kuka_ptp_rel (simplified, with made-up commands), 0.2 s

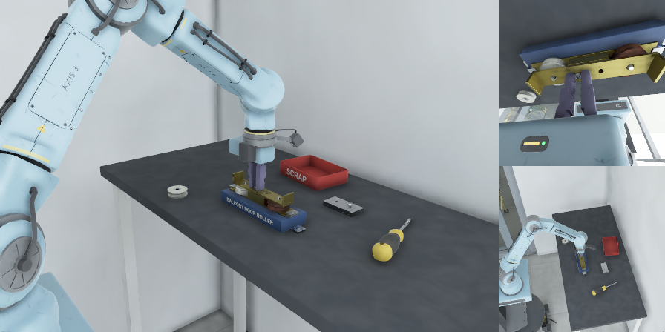R joints -33 39 -35 96 10 63 149, 584 90 62, 0 1 -100, 3 -100 -1, 10. Torso joints 431. Base. Camera 9 -577 412, 60 73 -33, 77 -63 1

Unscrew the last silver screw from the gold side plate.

PTP_REL {A1 3.77, A2 -1.16, A3 6.01, A4 -0.45, A5 -4.42, A6 -1.19, A7 -17.31}
GRIP(7.2)
